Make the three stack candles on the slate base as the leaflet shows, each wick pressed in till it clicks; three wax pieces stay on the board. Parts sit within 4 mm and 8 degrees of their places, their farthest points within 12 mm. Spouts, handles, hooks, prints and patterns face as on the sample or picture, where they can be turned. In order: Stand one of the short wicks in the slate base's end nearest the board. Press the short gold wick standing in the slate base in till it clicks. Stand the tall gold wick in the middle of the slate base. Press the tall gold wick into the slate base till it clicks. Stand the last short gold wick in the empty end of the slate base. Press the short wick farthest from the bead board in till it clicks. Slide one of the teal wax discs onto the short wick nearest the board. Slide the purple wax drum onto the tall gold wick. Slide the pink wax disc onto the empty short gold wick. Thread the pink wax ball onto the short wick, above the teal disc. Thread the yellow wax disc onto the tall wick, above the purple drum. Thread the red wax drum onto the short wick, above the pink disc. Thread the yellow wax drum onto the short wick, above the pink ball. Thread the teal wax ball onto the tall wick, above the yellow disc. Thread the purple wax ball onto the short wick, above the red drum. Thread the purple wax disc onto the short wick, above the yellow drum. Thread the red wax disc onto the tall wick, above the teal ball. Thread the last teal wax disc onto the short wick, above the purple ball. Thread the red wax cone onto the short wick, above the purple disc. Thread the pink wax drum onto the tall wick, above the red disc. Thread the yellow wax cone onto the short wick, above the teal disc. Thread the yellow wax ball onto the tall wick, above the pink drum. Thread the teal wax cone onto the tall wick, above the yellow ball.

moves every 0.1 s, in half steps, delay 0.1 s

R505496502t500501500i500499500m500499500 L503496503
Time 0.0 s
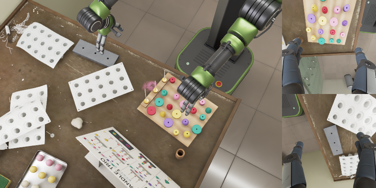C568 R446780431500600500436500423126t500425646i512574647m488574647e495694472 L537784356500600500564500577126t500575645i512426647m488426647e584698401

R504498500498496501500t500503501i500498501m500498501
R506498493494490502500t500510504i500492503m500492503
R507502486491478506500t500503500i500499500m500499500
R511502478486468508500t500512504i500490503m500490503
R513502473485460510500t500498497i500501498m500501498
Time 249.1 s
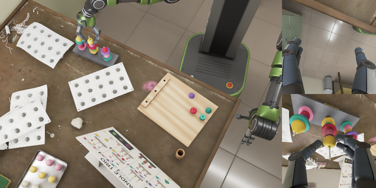C568 R415804448498593464600500494036t500473646i512526647m488526647e518762486 L599817333500600500529500596126t500575645i512426647m488426647e625731392

R505480507
R510462513
R536450526504500500500
R570452530506500500500
R601472505510500498500
R621494469510500498500
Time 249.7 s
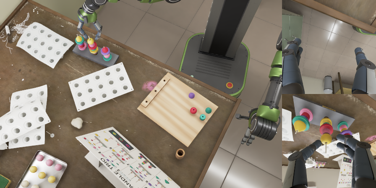C568 R421797451498594466600500494036t500473646i512526647m488526647e525764487 L599817333500600500529500596126t500575645i512426647m488426647e625731392

R628510438510500498500
R628520423508498499500
R628524416508498499500
R628526416508500499500
R629526414508500499500
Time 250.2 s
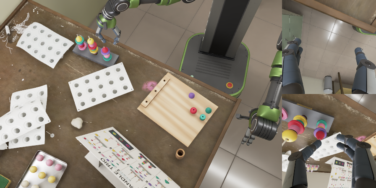C568 R446800439498596472600500494036t500473646i512526647m488526647e542766490 L599817333500600500529500596126t500575645i512426647m488426647e625731392

R627524414508500499500
R627524414508500499500
R627524414508500499500i500499500m500499500
R627526414508500499500
R627526414507500497500
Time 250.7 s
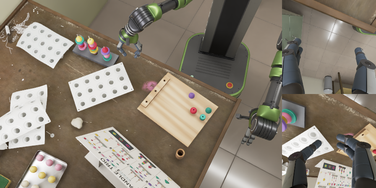C568 R471805422498598479600500494036t500473646i512526647m488526647e549767494 L599817333500600500529500596126t500575645i512426647m488426647e625731392

R627526414507500497500
R627526414507498497500
R627526414508498499500
R627526414510500498500t500501500
R627526414510500498500
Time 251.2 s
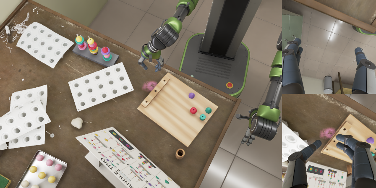C568 R497811405499599485600500494036t500473646i512526647m488526647e547767491 L599817333500600500529500596126t500575645i512426647m488426647e625731392

R629524414507500497500
R627524414507500497500
R627524414507500497500
R627526414508500499500
R629526414510498498500
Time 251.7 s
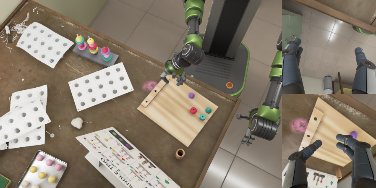C568 R522816388500600491600500494035t500474646i512526647m488526647e546765477 L599817333500600500529500596126t500575645i512426647m488426647e625731392

R627524414510500498500
R627524414509500496500
R625524415507500497500
R621522419507500497500
R602518433506500498500
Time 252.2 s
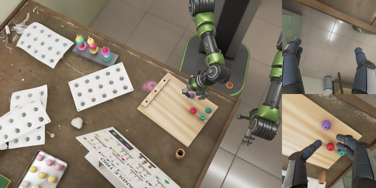C568 R545821373500600497600499494035t500474646i512526647m488526647e551761459 L599817333500600500529500596126t500575645i512426647m488426647e625731392

R579512449506500498500
R548508470
R525502486
R509500496
hold
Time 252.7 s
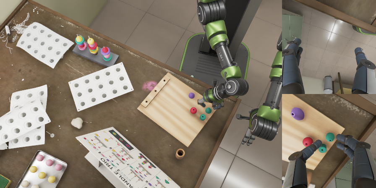C568 R560824363501600501600499494035t500474646i512526647m488526647e558753445 L599817333500600500529500596126t500575645i512426647m488426647e625731392

hold
hold
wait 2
R496500501
hold
hold
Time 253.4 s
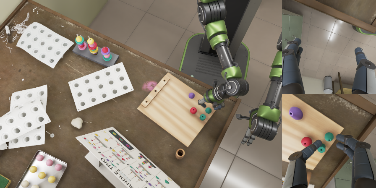C568 R560824362501600500600499494035t500474646i512526647m488526647e558753445 L599817333500600500529500596126t500575645i512426647m488426647e625731392

hold
hold
R499512498
R499524496498500501500
R498538494
R499542496
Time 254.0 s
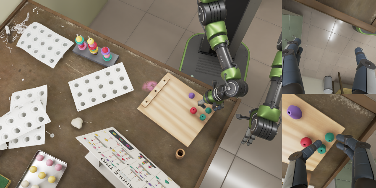C568 R560828362501600500600499494035t500474646i512526647m488526647e558752443 L599817333500600500529500596126t500575645i512426647m488426647e625731392

R499542498
R500538500
R501526502
hold
hold
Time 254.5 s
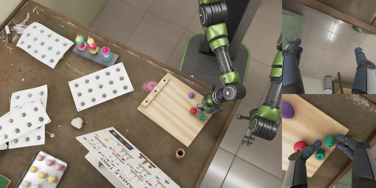C568 R560835361501600500600499494035t500474646i512526647m488526647e559750440 L599817333500600500529500596126t500575645i512426647m488426647e625731392

Rt500504500i500495500m500495500
Rt500505500
Rt500505500i500495500m500495500
Rt500505500i500495500m500495500
Rt500501500i500499500m500499500
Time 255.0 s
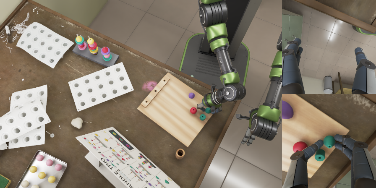C568 R560835361501600500600499494026t500478646i512521647m488521647e559750440 L599817333500600500529500596126t500575645i512426647m488426647e625731392

Rt500504499i500497499m500497499
R499496503t500506498i500497499m500496499
R499478503i500496499m500494499
R493458505i500496499m500495498
R466446522m500494498
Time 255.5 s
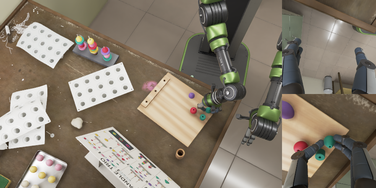C568 R560832361501600500600499494022t500480645i512519646m488520647e558751441 L599817333500600500529500596126t500575645i512426647m488426647e625731392

R431444543m500495498
R401448564
R383452575
R377456580
R373460581
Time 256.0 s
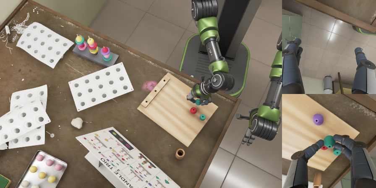C568 R542822372502600499600498494022t500480645i512519646m488520647e550760457 L599817333500600500529500596126t500575645i512426647m488426647e625731392

R375460580
R375460580
R375460580
R375462580
R373462581
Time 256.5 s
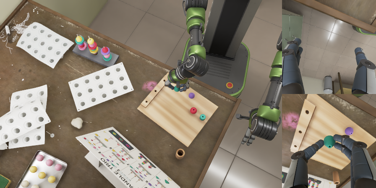C568 R516815387502600499600498494022t500480645i512519646m488520647e544764472 L599817333500600500529500596126t500575645i512426647m488426647e625731392

R373460581
R375460580
R374460578
R375460580
R375460580
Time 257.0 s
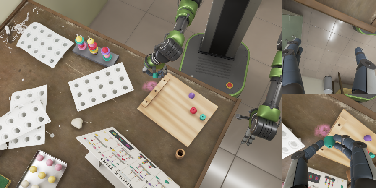C568 R491807402502600499600498494022t500480645i512519646m488520647e541766479 L599817333500600500529500596126t500575645i512426647m488426647e625731392

R375460580
R375460580
R374460578
R374460578
R375460580
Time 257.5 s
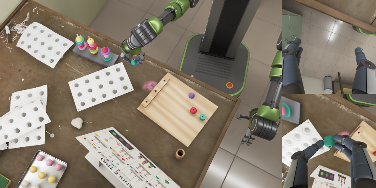C568 R466799417502600499600498494022t500480645i512519646m488520647e536765480 L599817333500600500529500596126t500575645i512426647m488426647e625731392

R375460580
R375460580
R375460580
R375458580
R375458580
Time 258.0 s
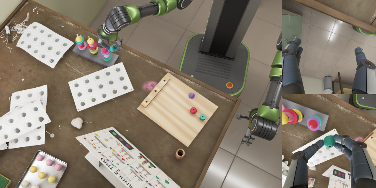C568 R443793430502600499600498494022t500480645i512519646m488520646e528764478 L599817333500600500529500596126t500575645i512426647m488426647e625731392

R377462580
R382468577
R401480565
R425492549
R456498530
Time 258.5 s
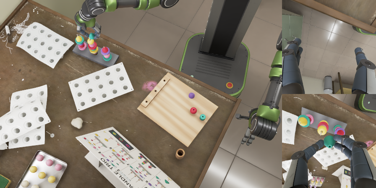C568 R418787445502600500600498494022t500480645i512519646m488520646e510758477 L599817333500600500529500596126t500575645i512426647m488426647e625731392

hold
hold
hold
hold
hold
hold
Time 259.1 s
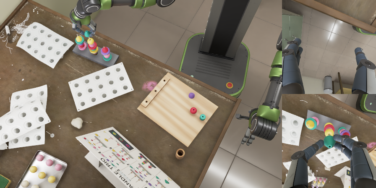C568 R415787447501600500600499494022t500480645i512519646m488520646e508757477 L599817333500600500529500596126t500575645i512426647m488426647e625731392

hold
R504498500
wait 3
R505506502
R505514502
R505522502
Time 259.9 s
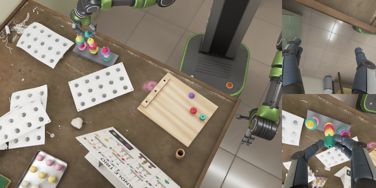C568 R415788447501600500600499494022t500480645i512519646m488520646e509757477 L599817333500600500529500596126t500575645i512426647m488426647e625731392

R503526501
R503532501
R503536501
R503538501
R503534501t500504499i500497499m500496499
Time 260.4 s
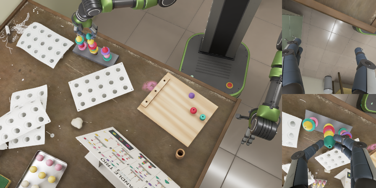C568 R415794447502600500600498494022t500480645i512519646m488520646e511758478 L599817333500600500529500596126t500575645i512426647m488426647e625731392

R503522501t500501500i500499500m500499500
R503510501t500499500i500501500m500501500
Rt500498500i500502500m500502500
Rt500497500i500504500m500503500
Rt500497500i500504500m500504500
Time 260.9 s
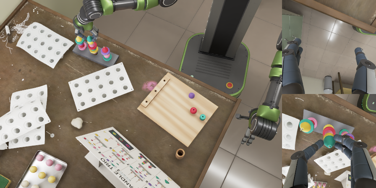C568 R415798447501600500600499494026t500478646i512520647m488521647e511758478 L599817333500600500529500596126t500575645i512426647m488426647e625731392

Rm500503500
Rt500498500i500502500
hold
Ri500501500
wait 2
R503480501t500499500i500502500m500501500
R502458499t500496500i500504500m500504500
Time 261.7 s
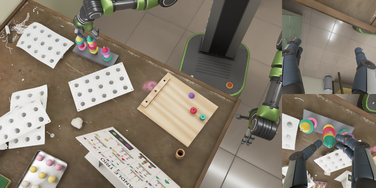C568 R415798447501600500600499494033t500474646i512524647m488525647e511758478 L599817333500600500529500596126t500575645i512426647m488426647e625731392

R501428491
R501410476t500497500i500503500
R498406447t500496500i500504500m500504500
R496416415
R495430390t500495500i500505500m500505500
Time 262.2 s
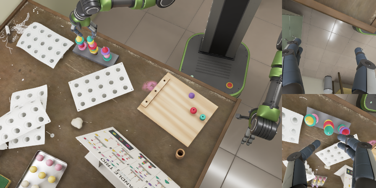C568 R415782440501600499600499494044t500469646i512530647m488530647e506755474 L599817333500600500529500596126t500575645i512426647m488426647e625731392

R495444381t500497500
R496456394t500497500i500503500m500503500
R499466416i500502500m500502500
R499478449
hold
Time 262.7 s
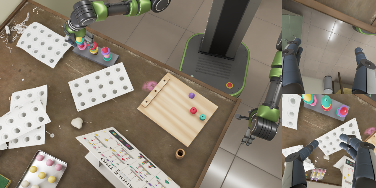C568 R414774421501600500600499494052t500465646i512534647m488534647e500748463 L599817333500600500529500596126t500575645i512426647m488426647e625731392

R503494492
hold
hold
hold
hold
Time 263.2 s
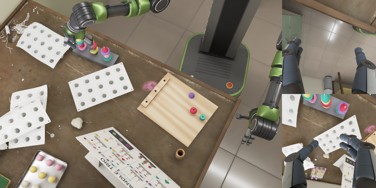C568 R414774420501600500600499494052t500465646i512534647m488534647e499748462 L599817333500600500529500596126t500575645i512426647m488426647e625731392

hold
hold
hold
hold
hold
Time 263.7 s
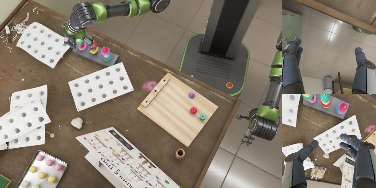C568 R414774420501600500600499494052t500465646i512534647m488534647e499748462 L599817333500600500529500596126t500575645i512426647m488426647e625731392

done
